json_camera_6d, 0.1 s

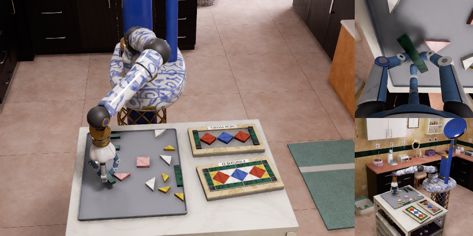R -254 199 1593, -1 80 61, 91 26 -32, 25, tips 0 -19 147, 20 11 147, -17 9 146. Base. Camera 2001, 1 -79 -61
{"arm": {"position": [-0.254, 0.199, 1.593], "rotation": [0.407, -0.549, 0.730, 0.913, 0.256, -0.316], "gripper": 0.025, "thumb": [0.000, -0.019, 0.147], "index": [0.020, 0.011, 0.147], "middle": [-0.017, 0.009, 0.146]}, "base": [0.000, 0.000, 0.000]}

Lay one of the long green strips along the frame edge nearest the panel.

{"arm": {"position": [-0.206, 0.184, 1.608], "rotation": [0.292, -0.582, 0.758, 0.956, 0.189, -0.223], "gripper": 0.010, "thumb": [0.000, -0.016, 0.145], "index": [0.012, 0.005, 0.144], "middle": [-0.012, 0.010, 0.145]}, "base": [0.000, 0.000, 0.000]}
